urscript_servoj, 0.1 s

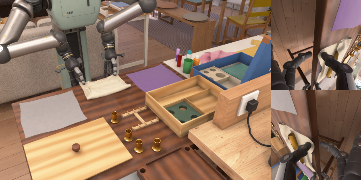R joints 46 46 -80 142 -82 -76 -10, 391 -129 801, 64 16 -75, -77 5 -64, 21, tips 0 -21 145, 23 99 132, 0 18 146, -23 103 129. L joints 91 12 -127 137 -78 -66 34, 402 62 801, 62 -21 -75, 76 -4 64, 22, tips 0 22 145, 23 -101 130, 0 -17 146, -23 -101 131. Torso joints 676. Base. Camera 1503 -515 1505, -70 46 -55, 55 83 0
servoj([0.8093, 0.8038, -1.4020, 2.4816, -1.4399, -1.3270, -0.1680]) # right
rq_move(212) # right
set_thumb([0.000, -0.021, 0.145]) # right
set_index([0.023, 0.099, 0.132]) # right
set_middle([0.000, 0.018, 0.146]) # right
set_ring([-0.023, 0.103, 0.129]) # right
servoj([1.5812, 0.2069, -2.2203, 2.3859, -1.3556, -1.1464, 0.5852]) # left
rq_move(211) # left
set_thumb([0.000, 0.022, 0.145]) # left
set_index([0.023, -0.101, 0.130]) # left
set_middle([0.000, -0.017, 0.146]) # left
set_ring([-0.023, -0.101, 0.131]) # left
set_torso([0.676])
set_base([0.000, 0.000, 0.0000])

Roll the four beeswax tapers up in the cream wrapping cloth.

servoj([0.7223, 0.8223, -1.3243, 2.4860, -1.3875, -1.3490, -0.2812]) # right
rq_move(219) # right
set_thumb([0.000, -0.017, 0.144]) # right
set_index([0.023, 0.103, 0.129]) # right
set_ring([-0.023, 0.102, 0.129]) # right
servoj([1.6005, 0.1719, -2.2501, 2.3856, -1.3458, -1.1406, 0.6240]) # left
rq_move(214) # left
set_thumb([0.000, 0.020, 0.145]) # left
set_index([0.023, -0.102, 0.129]) # left
set_middle([0.000, -0.018, 0.147]) # left
set_ring([-0.023, -0.103, 0.130]) # left
set_torso([0.677])
set_base([0.000, 0.000, -0.0006])
